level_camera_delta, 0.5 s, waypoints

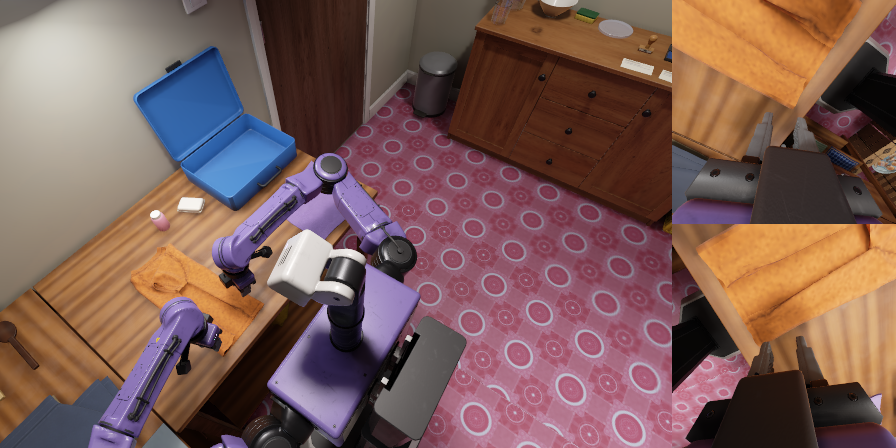R -302 987 448, -14 99 2, -68 -11 73, 34. L -362 990 288, -2 100 3, 97 3 -24, 31. Base. Camera 1085, -3 83 55, 100 3 0

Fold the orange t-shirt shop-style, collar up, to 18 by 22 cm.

R534540471505472491500 L514537509499537506500 B500500500
